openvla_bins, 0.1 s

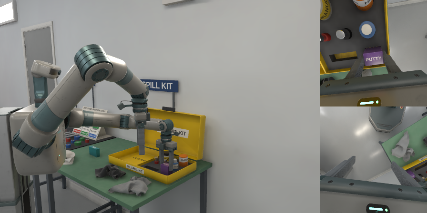R -88 185 1207, 1 99 16, -14 -16 98, 128. L 39 368 1604, 1 99 16, 75 9 -66, 60. Base. Camera 697, -1 -99 -16

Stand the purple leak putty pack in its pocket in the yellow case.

128 128 128 128 128 128 255 128 132 129 128 128 128 110 128 128 128
